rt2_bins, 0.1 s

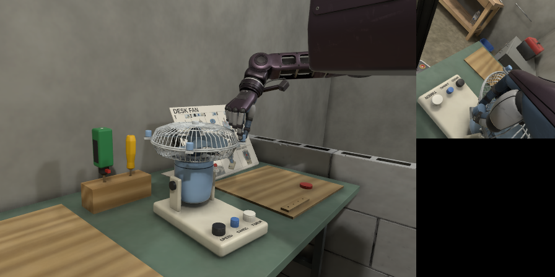R 417 -98 232, 0 0 -100, -33 94 0, 4, tips 14 28 104, 14 50 106, 6 38 52, -9 36 47, -18 35 43. Base. Camera -127 381 363, 81 -55 -20, -56 -83 4

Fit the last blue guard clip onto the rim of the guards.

0 128 128 128 128 128 128 249 128 124 129 128 132 129 128 128 128 128 128 128 128 128 128 128 128 128
